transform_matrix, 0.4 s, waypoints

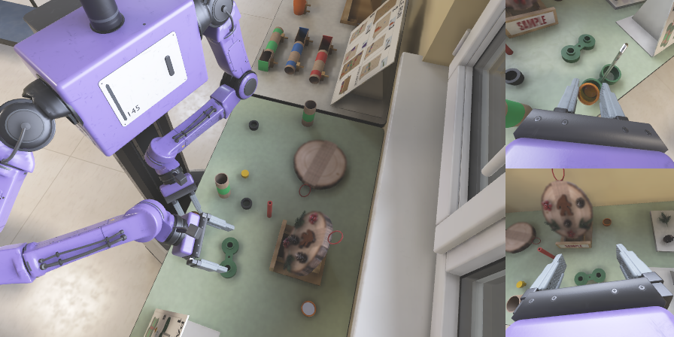R 446 -114 201, 63 44 -64, 57 -82 0, 94. L 271 -90 66, 73 -23 -64, -31 -95 0, 40. Base. Camera 681 -236 1041, -35 34 -87, 73 68 -2
right matrix: 0.526 0.573 0.628 0.446 0.370 -0.819 0.438 -0.114 0.766 0.002 -0.643 0.201; gripper: 0.094
left matrix: 0.608 -0.306 0.732 0.271 -0.199 -0.952 -0.233 -0.090 0.769 -0.005 -0.640 0.066; gripper: 0.040
base: 0.000 0.000 0.000

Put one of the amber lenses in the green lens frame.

right matrix: 0.525 0.573 0.629 0.445 0.365 -0.819 0.442 -0.114 0.769 -0.003 -0.639 0.201
left matrix: 0.605 -0.341 0.719 0.288 -0.215 -0.940 -0.265 -0.105 0.766 0.006 -0.643 0.060; gripper: 0.034
